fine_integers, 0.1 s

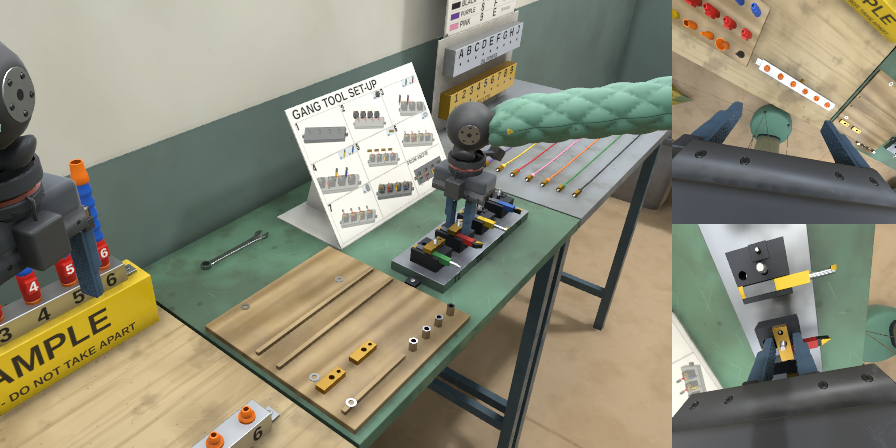R 523 -750 928, 0 0 -100, -95 30 0, 26. L 744 5 1207, 0 0 -100, 0 -100 0, 110. Camera 350 268 1559, 33 -78 -53, -92 -40 0
52302,-74964,92777,18547,-25329,3,2554,74354,544,120705,-31390,-21,20,11000

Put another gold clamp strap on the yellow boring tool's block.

52329,-74881,92970,18570,-25311,-2,3254,74365,566,120709,-31384,-23,30,11000
